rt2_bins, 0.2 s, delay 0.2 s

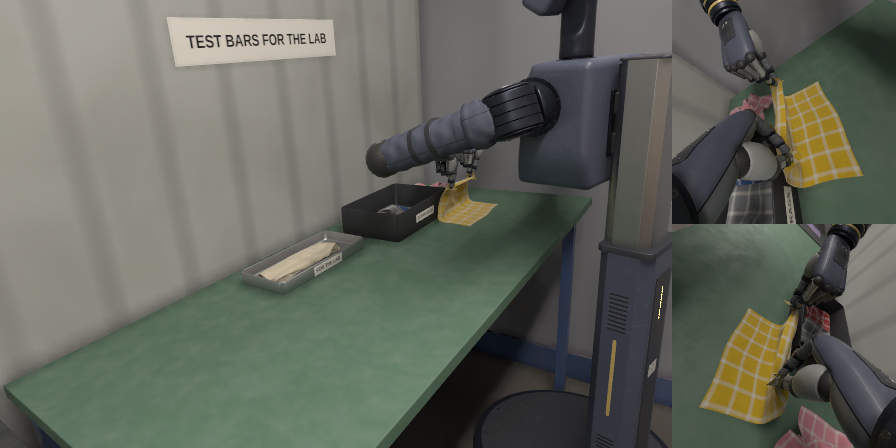R 526 -282 125, 0 0 -100, -6 100 0, 0, tips 15 48 124, 15 62 125, 7 45 63, -10 43 56, -22 42 51. L 480 -100 126, -1 0 -100, -42 91 0, 0, tips 16 -47 123, 15 -61 125, 7 -45 63, -10 -43 56, -22 -42 51. Base. Camera -492 1146 530, 75 -58 -31, -63 -77 -9

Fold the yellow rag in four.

0 120 124 118 128 128 128 255 128 128 128 128 128 128 128 128 128 128 128 128 128 128 128 120 125 118 128 128 126 255 128 128 128 128 128 128 128 128 128 128 128 128 128 128 128 128 128 128
